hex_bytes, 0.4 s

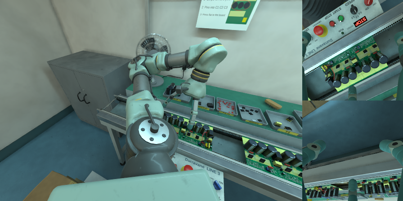R 469 480 -85, 29 92 25, -23 -19 96, 100, tips 0 -58 147, 50 29 147, -50 29 147. L 137 340 343, -23 96 -16, -89 -14 43, 142, tips 0 83 147, 71 -41 147, -71 -41 147. Base. Head 84 38. Camera 606, 1 63 78, 100 -1 0

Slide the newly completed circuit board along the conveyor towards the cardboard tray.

done
